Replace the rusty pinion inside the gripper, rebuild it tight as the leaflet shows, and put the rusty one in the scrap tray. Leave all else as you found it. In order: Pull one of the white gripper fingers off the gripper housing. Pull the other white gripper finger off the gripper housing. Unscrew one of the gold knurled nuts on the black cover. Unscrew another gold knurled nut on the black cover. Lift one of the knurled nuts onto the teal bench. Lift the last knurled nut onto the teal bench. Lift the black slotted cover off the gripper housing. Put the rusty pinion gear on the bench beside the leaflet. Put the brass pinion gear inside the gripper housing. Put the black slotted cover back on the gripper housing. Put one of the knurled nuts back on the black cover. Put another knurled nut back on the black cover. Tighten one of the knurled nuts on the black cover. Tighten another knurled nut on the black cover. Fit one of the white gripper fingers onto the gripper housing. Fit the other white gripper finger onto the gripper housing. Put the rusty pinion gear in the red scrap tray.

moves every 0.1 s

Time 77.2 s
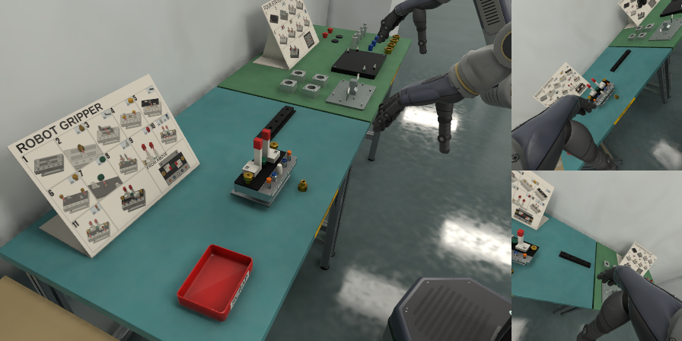C538 R593587491500600500430500571096t515488623i521606624m504606625r487607622l472604602e648600453 L571597397500600500570500429096t515512623i521394624m504394625r487393622l472396602e613606338

R502499500 L502499500
R502497500 L502496500
R502490500e500490500 L502489500e500491500
R502481500e500482500 L501482500e501483501
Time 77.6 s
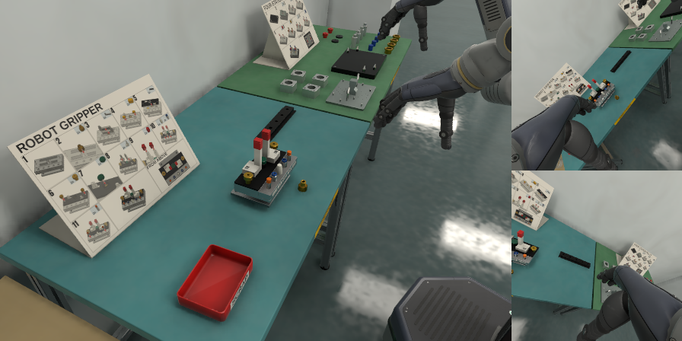C538 R593584491500600500430500571096t515488623i521606624m504606625r487607622l472604602e648598453 L571593397500600500570500429096t515512623i521394624m504394625r487393622l472396602e613604337

R502477500e500477500 L502477500e500479500
R502477500e499478500 L502477500e499478500
R501480500e500480500 L502480500e500481500
R501487500e501487499 L501487500e502488501
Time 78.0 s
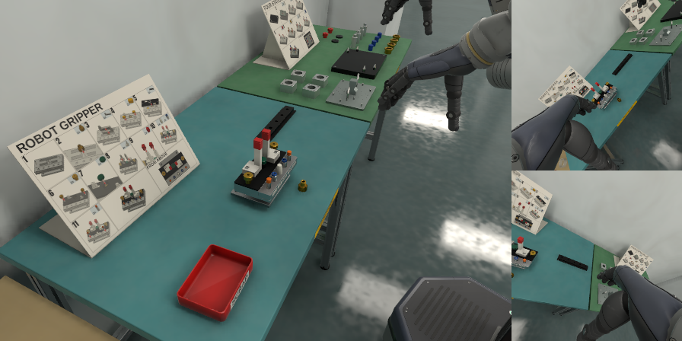C538 R593574491500600500430500571096t515488623i521606624m504606625r487607622l472604602e648588453 L571584397500600500570500429096t515512623i521394624m504394625r487393622l472396602e613594337

hold
hold
hold
L502498500
hold
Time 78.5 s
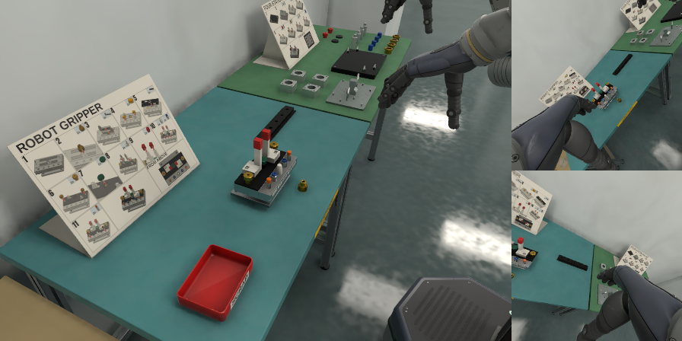C538 R593574491500600500430500571096t515488623i521606624m504606625r487607622l472604602e648587453 L571584397500600500570500429096t515512623i521394624m504394625r487393622l472396602e613593338

hold
Li501500500r500505501
Lm501500500r500528499l501515506
Li502500500m502500500r501560478l505546502
Lr502558452l507563477
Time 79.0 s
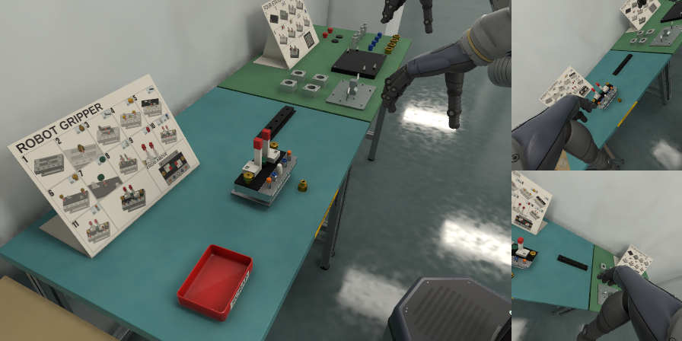C538 R593574491500600500430500571096t515488623i521606624m504606625r487607622l472604602e648587453 L571584397500600500570500429096t515512623i522395624m505394625r486427619l473415609e613593338

Lr504533448l506546454
Lr502507467l503518458
Ll500500480
Lr500500498l501500497
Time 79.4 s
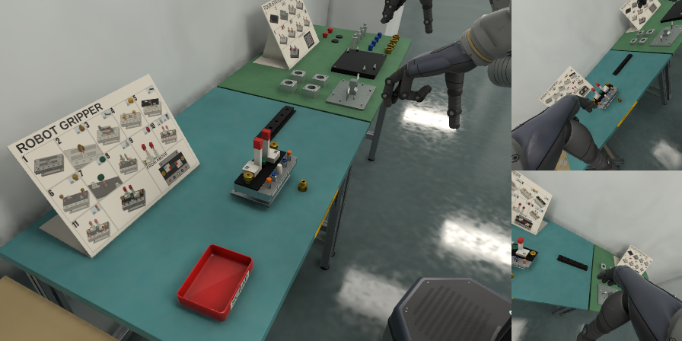C538 R593574491500600500430500571096t515488623i521606624m504606625r487607622l472604602e648587453 L571584397500600500570500429096t515512623i523394624m506394625r490460567l478461562e613593338

Lr500500499l501500497
Ri501500500r500495501 Ll501500498
Rm501500500r500472499l501485506 Ll500499497
Ri502500500m502500500r501440477l505454502
Rr502442452l507437477
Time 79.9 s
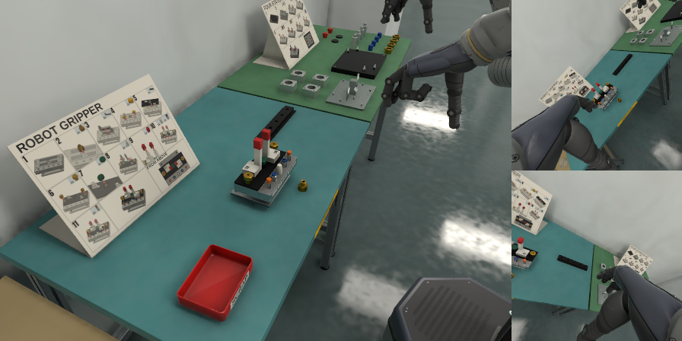C538 R593574491500600500430500571096t515488623i522605624m505606625r485573619l473584609e648587453 L571584397500600500570500429096t515512623i523394624m506394625r490460566l479461560e613593338

Rr505467448l506454454
Rr502493468l504483460
Rr500500489l500499479
Rr500500497l501500496
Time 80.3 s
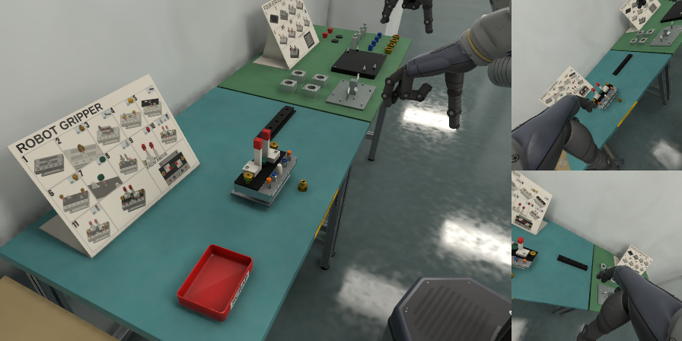C538 R593574491500600500430500571096t515488623i523606624m506606625r490540567l478539563e648587453 L571584397500600500570500429096t515512623i523394624m506394625r490460566l479461559e613593338

R505502503t500506501i500490501m500493500l501500496 Lt500494501i501510501m500507500
R514510510499500501500t500512501i500485501m500488500e506507491 Lt500488501i501515501m500512500
R522519517499500502500t500512501i501487500m500488500e511511483 Lt500488501i500513500m500512500
R528524522499500502500t500513500i501489500m500488500e513512480 Lt500487500i500511500m500512500
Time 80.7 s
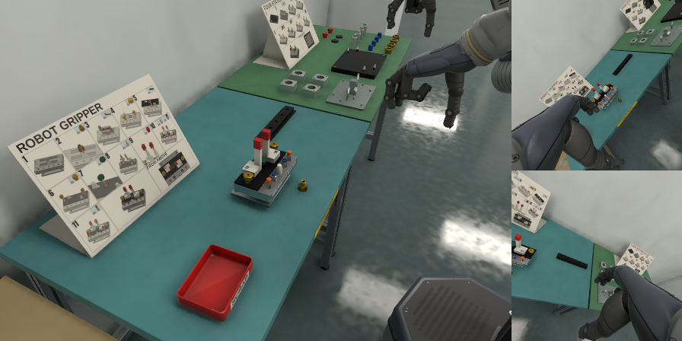C538 R597579495499600499430500571080t515498624i523591625m506595625r490540566l479539560e651590449 L571584397500600500570500429080t515502624i524409625m506405625r490460566l479461559e613593338

R532527525498500502500t500512500i500488500m500488500e513510481 Lt500488500i500512500m500512500
R533529526498500502500t500513500i500494500m500488500e511512490 Lt500487500i500506500m500512500
R533529526t500505500i500495500m501495500e510519501 Lt500495500i500505500m500505500
R533529527499500501500t500504500m501495500e510522508 Lt500496500m500505500
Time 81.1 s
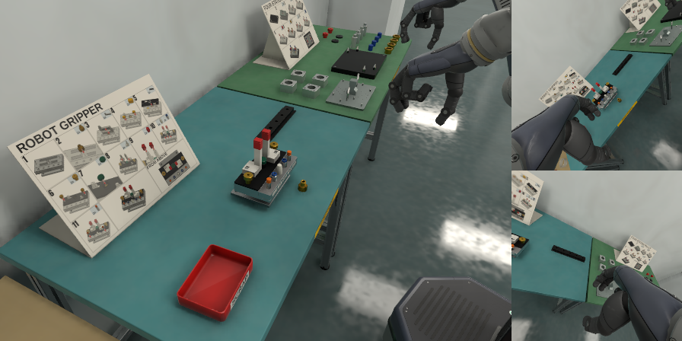C538 R611591506496600496430500571055t515512624i524582625m506582625r490540566l479539559e656596445 L571584397500600500570500429055t515488624i524418625m506418625r490460566l479461559e613593338

R532529527498500502500t500507500i500495500m500496500r500500499e510521510 Lt500493500i500505500m500504500
R532529526498501502500t500501500i500499500m500498500r500501500e510520511 Lt500499500i500501500m500502500
R533529525498501502500t500510499i499494500m500494499r500500499e510520512 Lt500490499i499506500m500506499r500500499
R533528526498500502500t500498500i500501500m500501500r500500501e509518513 Lt500502500i500499500m501500500r499500500
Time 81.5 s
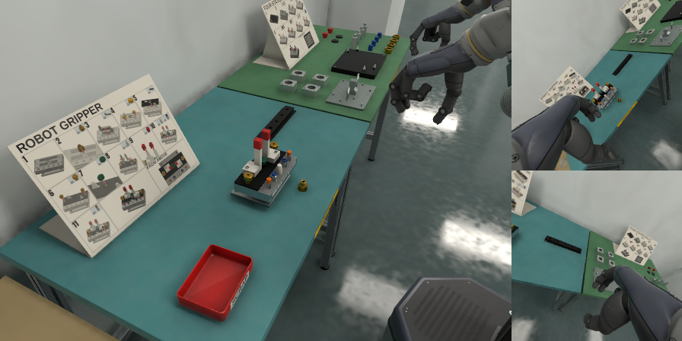C538 R624605518493599493430500572046t515516624i524578625m506578625r490540566l479539559e660605450 L571584397500600500570500429047t515484624i524422625m506422625r490460566l479461559e613593338

R532528526498500502500t500498500m500501500e508516514 Lt500502500r500500501
R532529526498500502500e509515515 Lr500500501
R530526524499500502500e508514514 Lm500499500
R524520519
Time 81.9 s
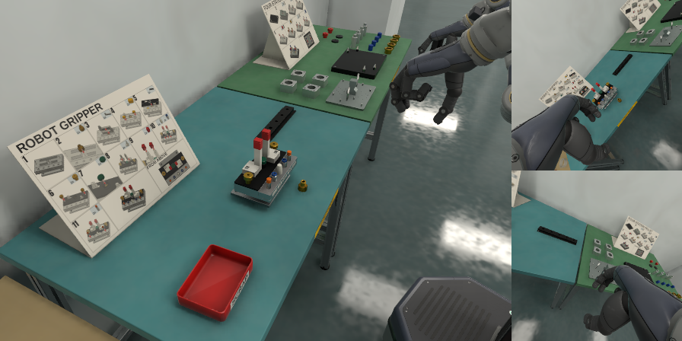C538 R637617529490599490430500571049t515515624i524579625m506579625r490540566l479539559e664612457 L571584397500600500570500429049t515485624i524421625m507421625r490460566l479461559e613593338

R516514512499500501500
R508506505
hold
hold
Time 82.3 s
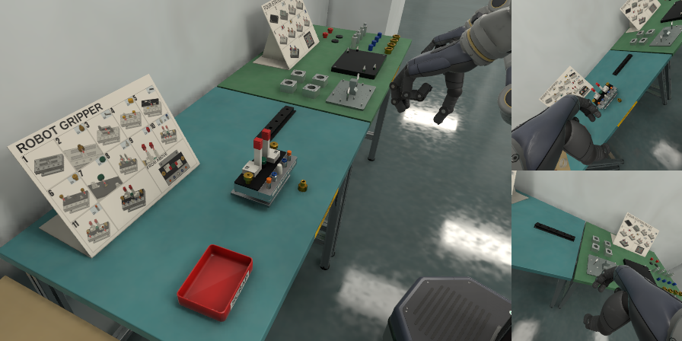C538 R641621532489599489430500571049t515515624i524579625m506579625r490540567l479539559e665614459 L571584397500600500570500429049t515485624i524421625m507421625r490460566l479461559e613593338

hold
hold
R502500500 L503499501
L504498500
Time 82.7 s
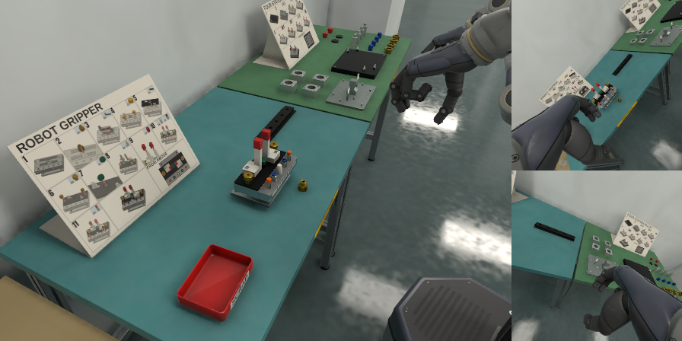C538 R641621532489599489430500571049t515515624i524579625m506579625r490540567l479539559e665614459 L572584397500600500570500429049t515485624i524421625m507421625r490460566l479461559e613593338

R502499500
R502499500 L502499500
hold
hold
L502500500
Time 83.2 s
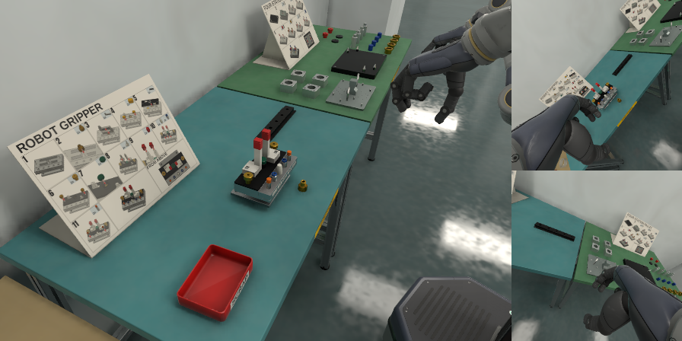C538 R641621532489599489430500571049t515515624i524579625m506579625r490540567l479539559e665614459 L572583397500600500570500429049t515485624i524421625m507421625r490460566l479461559e613593337

L502502499
L502504499500499498500
L503506499500498497500
L503509498501497496500
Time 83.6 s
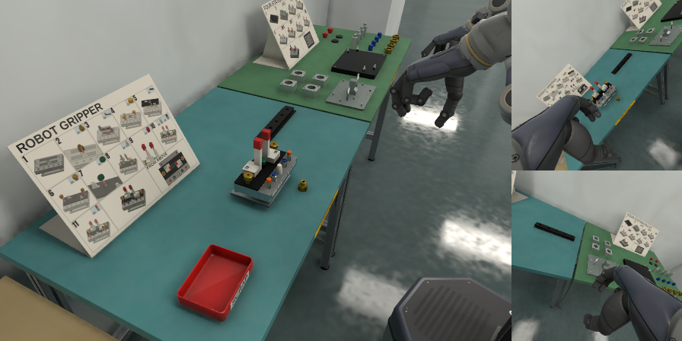C538 R642621532489599489430500571049t515515624i524579625m506579625r490540567l479539559e665614459 L572586396504600500572498430049t515485624i524421625m507421625r490460566l479461559e614594338

L504512497501497495500e510506500
L504514497501497494500e512506499
L505517497501496494500e513508500
L507519497501495493500e514510501
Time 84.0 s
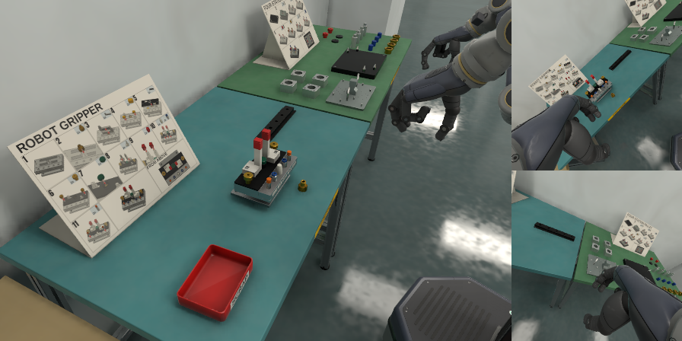C538 R642621532489599489430500571049t515515624i524579625m506579625r490540567l479539559e665614459 L574593395513599503575492434049t515485624i524421625m507421625r490460566l479461559e619597338

L508521498502495491500e515510501
L509523499502495490500e517511501
L511525499502495490500e519511503
L513527500503495489500e521512504
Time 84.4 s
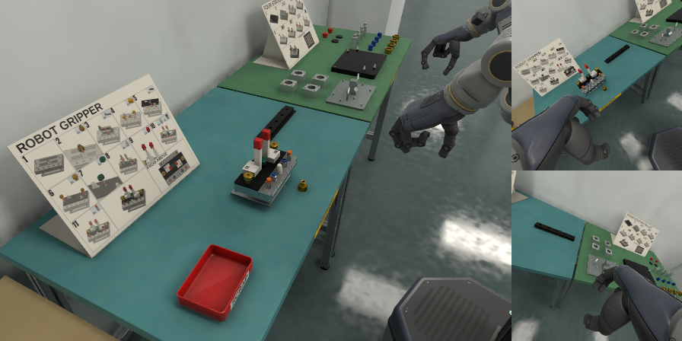C538 R641621532489599489430500571049t515515624i524579625m506579625r490540567l479539559e665614459 L578604395528596508578482440049t515485624i524421625m507421625r490460566l479461559e627602339

L514528503503494489500e521513505
L515528505504494489500e521514507
L518528507504494488500e522514509
L519528510505494487500e522514511
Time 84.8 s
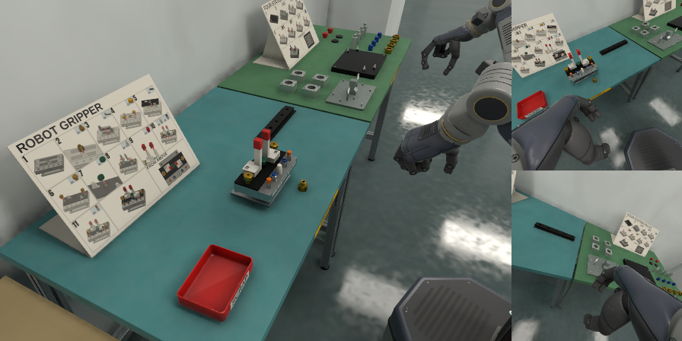C538 R641621532489599489430500571049t515515624i524579625m506579625r490540567l479539559e665614459 L586617398544588517579471446049t515485624i524421625m507421625r490460566l479461559e637608342

L521528514506495487500e522514513
L522527517506495488500e522515515
L522524520506496488500e521515517
L522522524507496488500e520514519
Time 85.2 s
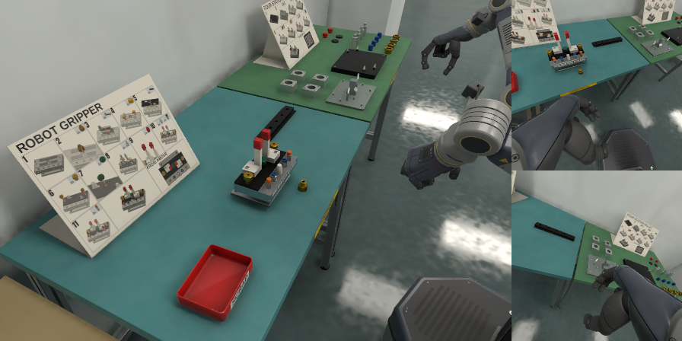C538 R642621532489599489430500571049t515515624i524579625m506579625r490540567l479539559e665614459 L595628407559575529576461447049t515485624i524421625m507421625r490460566l479461559e646615349

L522520528508496489500
L522516532508497490500
L521512535508498491500e514515525
L519508538509499492500e512515527
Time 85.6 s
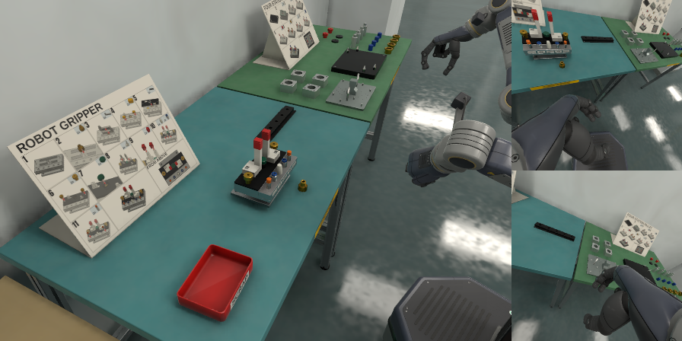C538 R641621532489599489430500571049t515515624i524579625m506579625r490540567l479539559e665614459 L605635422568561541571457445049t515485624i524421625m507421625r490460566l479461559e654622359

L516503541510499492500e509514528
L514499542510499494500e507513530
L512494543510500496500e504513531
L509490544510501497500e500512531
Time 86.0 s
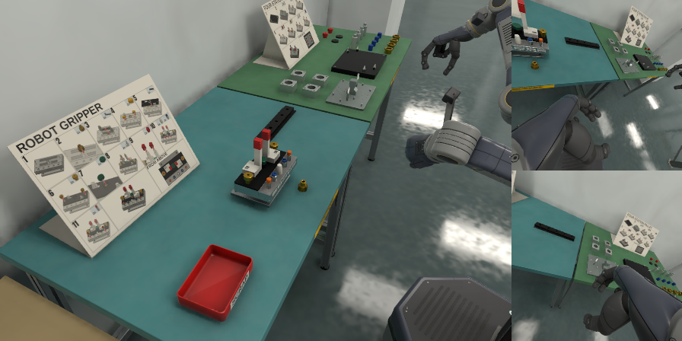C538 R642621532489599489430500571049t515515624i524579625m506579625r490540567l479539559e665614459 L610633442573548549568460439049t515485624i524421625m507421625r490460566l479461559e658628372

L507486544509501498500e496511531
L504482542509501500500e494510530
L502479540509501502500e490509529
L500477538508502503500e487508528
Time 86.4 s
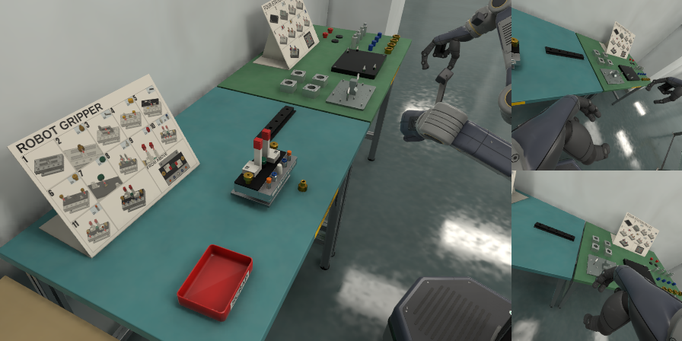C538 R642621532489599489430500571049t515515624i524579625m506579625r490540567l479539559e665614459 L611625461574541553566469432049t515485624i524421625m507421625r490460566l479461559e655632386

L499475536507502505500e483507526
L498473533507502506500e480505524
L497473530506502507500
L496474527505501509500
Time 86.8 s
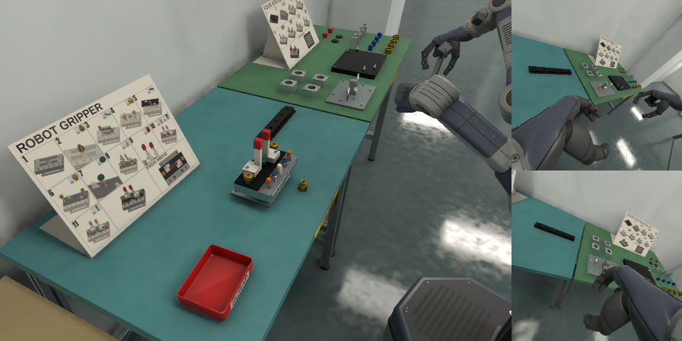C538 R642621532489599489430500571049t515515624i524579625m506579625r490540567l479539559e665614459 L609614475572543555566482427049t515485624i524421625m507421625r490460566l479461559e645635397

L496475524503502510500e473501515
L496477521502502510500e469499512
L494479518501501511500e468498509
L496482515500501512500e469497506
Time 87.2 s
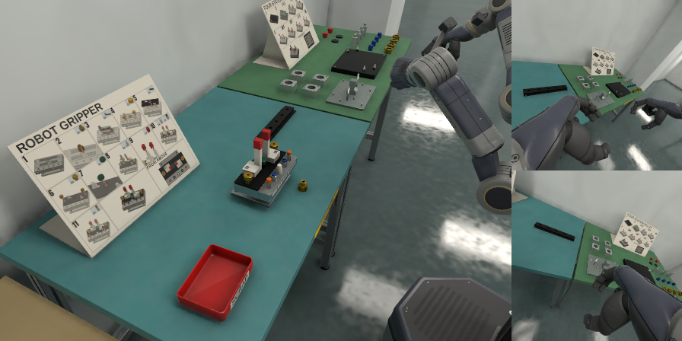C538 R642621532489599489430500571049t515515624i524579625m506579625r490540567l479539559e665614459 L606605484565553554566494425049t515485624i524421625m507421625r490460566l479461559e632634402

L496486512499500512500e469495502
L496489510498500512500e469494499
L495493507497500512500e469492497
L495497505496500512500e470491494
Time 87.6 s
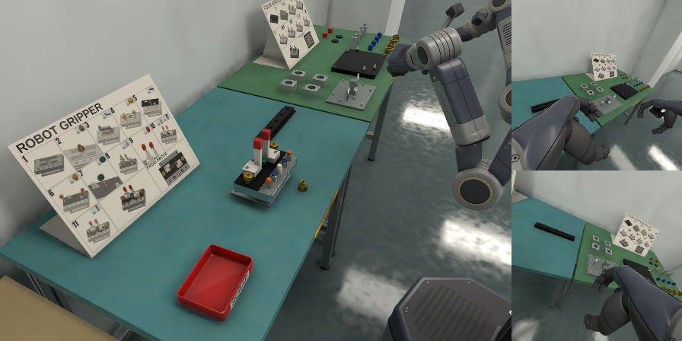C538 R642621532489599489430500571049t515515624i524579625m506579625r490540567l479539559e665614459 L603601488554567551566503425049t515485624i524421625m507421625r490460566l479461559e618632402

L494500503495500512500e471490492
L493503501494499512500e472488489
L493507499493499511500e474487487
L493509496493499510500e476487486
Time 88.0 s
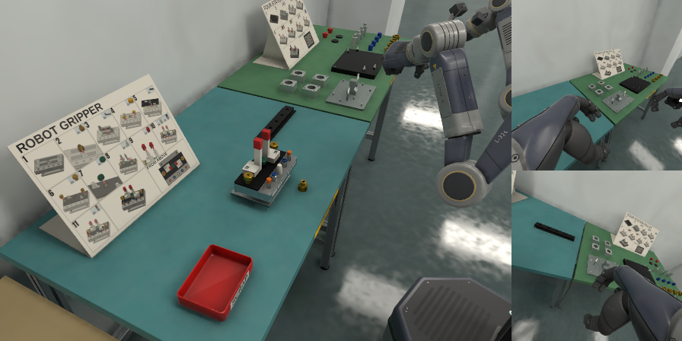C538 R642621532489599489430500571049t515515624i524579625m506579625r490540567l479539559e665614459 L599604488541580544566507425049t515485624i524421625m507421625r490460566l479461559e606627397

L492511495492499510500e478487485
L492513493492499510500e480486484
L491515492492499509500e482486483
L491515490492498508500e484487483
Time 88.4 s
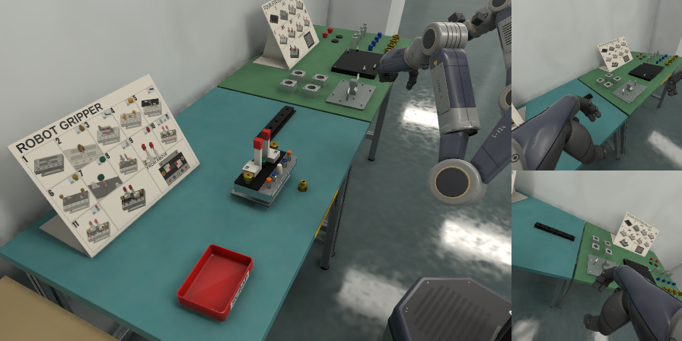C538 R642621532489599489430500571049t515515624i524579625m506579625r490540567l479539559e665614459 L594611485529590534566507426049t515485624i524421625m507421625r490460566l479461559e598621390

L491516489492498507500e486486484
L492516488492499506500e487487484
L492515488492499506500e489487485
L493514488493498505500e491488486
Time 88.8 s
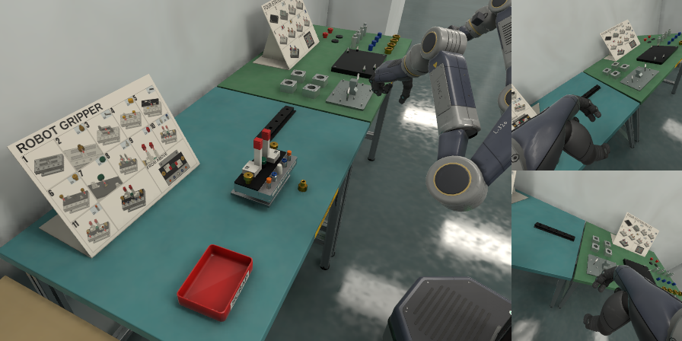C538 R642621532489599489430500571049t515515624i524579625m506579625r490540567l479539559e665614459 L589618479519595524568505427049t515485624i524421625m507421625r490460566l479461559e593615383

L494514487494498504500e493489485
L494513487494499504500e493490488
L495511489494499504500e494490490
L496510490495499503500e495491492
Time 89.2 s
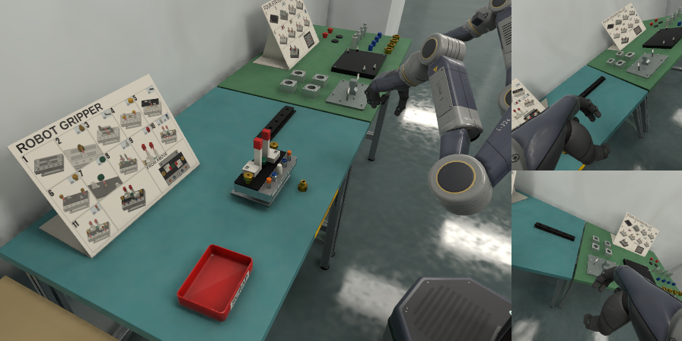C538 R642621532489599489430500571049t515515624i524579625m506579625r490540567l479539559e665614459 L586624474514598516569502428049t515485624i524421625m507421625r490460566l479461559e590611377

L497508491496499502500e496493492
L497507492496499502500e497494494
L498505494e498495496
L500503496498500501500e498497497
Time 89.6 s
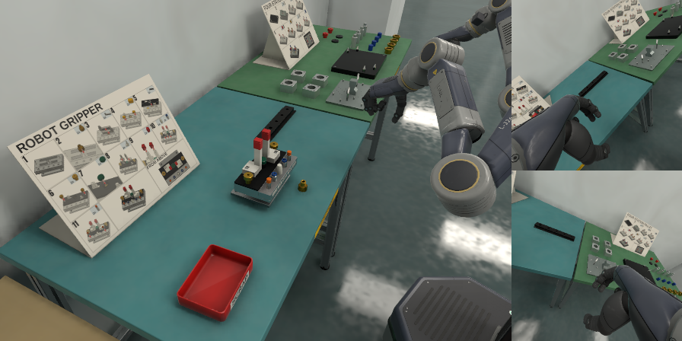C538 R642621532489599489430500571049t515515624i524579625m506579625r490540567l479539559e665614459 L584627470511599511570500429049t515485624i524421625m507421625r490460566l479461559e589608373

L501501498e498498500
hold
hold
hold
B502502502
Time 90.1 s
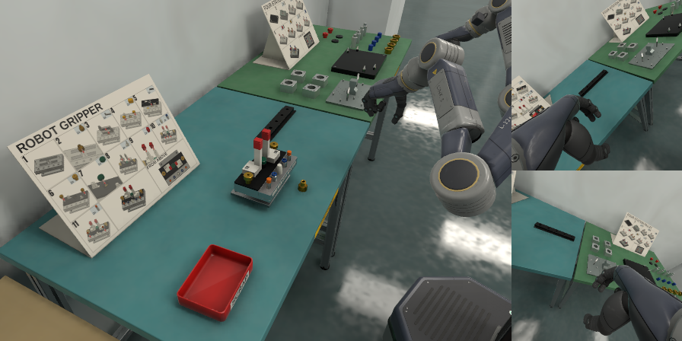C538 R642621532489599489430500571049t515515624i524579625m506579625r490540567l479539559e665614459 L584628470511599510570500428049t515485624i524421625m507421625r490460566l479461559e589608373

B507508506
B514517512
B521525517
B527532522
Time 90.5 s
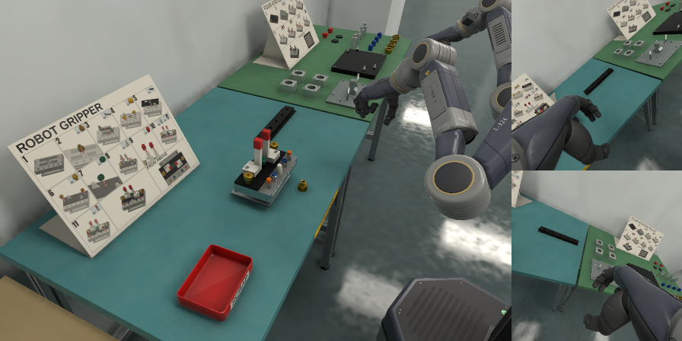C538 R630621530489599489428500569049t515515624i524579625m506579625r490540567l479539559e655614457 L575627466510599511572500431049t515485624i524421625m507421625r490460566l479461559e581608369

B532538527
B536544531
L501500498 B539547533
B540549535
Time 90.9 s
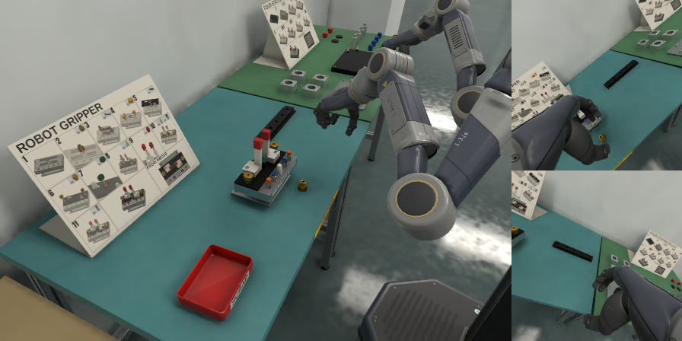C538 R595621521490599488422500562049t515515624i524579625m506579625r490540567l479539559e628614451 L546628452510599512578500438049t515485624i524421625m507421625r490460566l479461559e563608357

B541551536
B541551536
B540549534
B537545532
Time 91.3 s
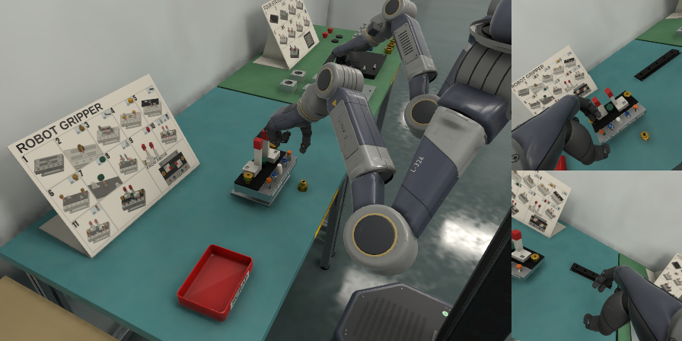C538 R556621506492599487415500553049t515515624i524579625m506579625r490540567l479539559e596614441 L515628433508599513585500447049t515485624i524421625m507421625r490460566l479461559e542608340

B533540529
B529534525
B524528520
B517521515
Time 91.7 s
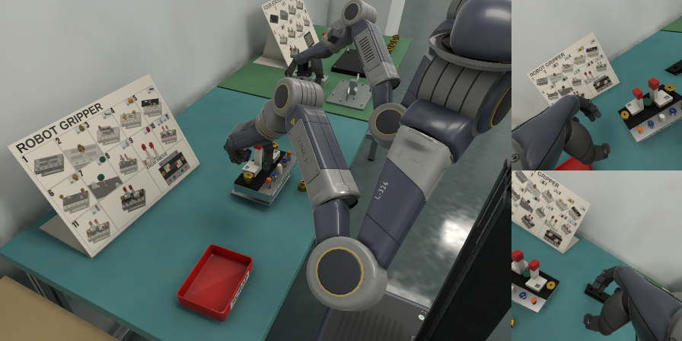C538 R530621493493599487411500546049t515515624i524579625m506579625r490540567l479539559e575614431 L495628417507599513588500453049t515485624i524421625m507421625r490460566l479461559e529608326

B510513509
hold
hold
hold
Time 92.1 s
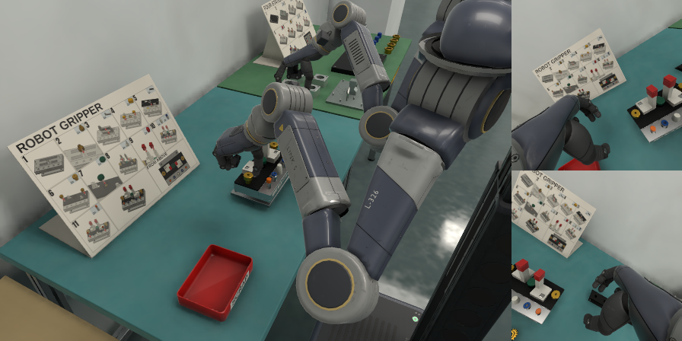C538 R525621490493599487411500545049t515515624i524579625m506579625r490540567l479539559e571614429 L491628413507599514589500455049t515485624i524421625m507421625r490460566l479461559e526608323

hold
hold
hold
hold
